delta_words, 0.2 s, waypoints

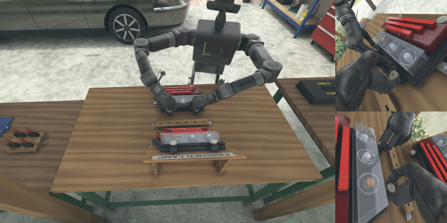R 5 735 622, 5 100 -3, 84 -6 -54, 17, tips 13 32 124, 23 62 125, 9 67 126, -9 40 60, -21 41 54. L 166 735 618, -6 100 2, 96 6 -29, 16, tips 24 -31 124, 22 -66 126, 4 -59 124, -10 -40 58, -22 -41 52. Base. Camera 783, 0 77 63, 100 1 0

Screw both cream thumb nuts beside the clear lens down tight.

R left 1 tipaway 0 open 2t501498499i500501499m501501499r500500501l501500500 L left 1 away 3 tipaway 0 open 2t499500500i499498500m500499500r500500501l500500501 B500500500
